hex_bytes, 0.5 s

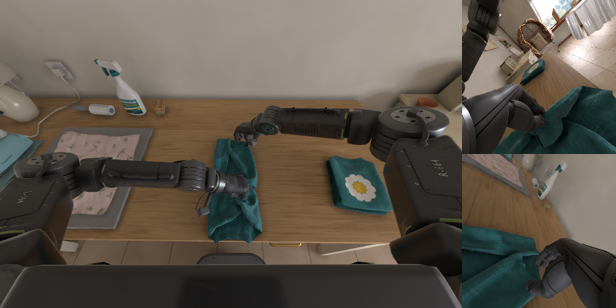R 47 535 441, 0 100 0, -72 0 69, 30, tips 13 18 104, 18 61 105, 3 61 106, -11 61 102, -23 63 92. L 32 526 203, 19 98 3, -97 19 -17, 0, tips 10 -37 103, 19 -41 105, 3 -43 106, -11 -38 103, -23 -40 91. Base. Head 0 54. Camera 1403, 0 81 58, 100 0 0

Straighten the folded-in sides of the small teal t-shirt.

83887882C804807957CC380C8957EF8007BA7F98007C87F68007F3800800800800800800800800800800FFF800800800800800800800800800800800800800800800800800800800800
